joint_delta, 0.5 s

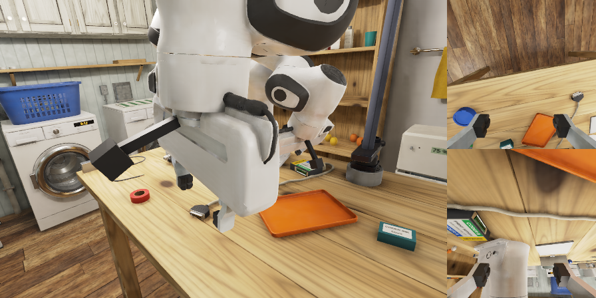R joints 134 -53 -89 164 -56 79 37, 166 -181 104, -18 -48 -86, 94 -35 0, 80. L joints 29 30 6 91 0 52 -161, 647 -40 237, 6 -10 -99, -25 -96 8, 80. Camera 811 155 383, -69 -65 -33, -67 74 -7

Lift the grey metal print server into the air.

R511633531530582379458500 L500499500501500499500500
